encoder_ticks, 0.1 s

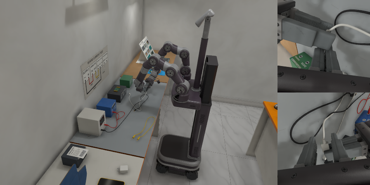R joints -3 10 50 107 109 41 -86, 415 -31 871, 34 64 -69, 12 70 71, 34. L joints -9 38 16 103 77 47 -69, 448 -29 878, 2 -72 -69, 18 68 -71, 7. Torso joints 653. Base. Camera 48 1699 1869, 21 -84 -50, -97 -25 2
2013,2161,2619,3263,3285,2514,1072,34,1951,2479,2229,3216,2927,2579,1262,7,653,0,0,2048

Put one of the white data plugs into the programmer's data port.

2011,2161,2623,3261,3291,2515,1067,34,1951,2478,2229,3217,2928,2579,1262,0,653,0,0,2048
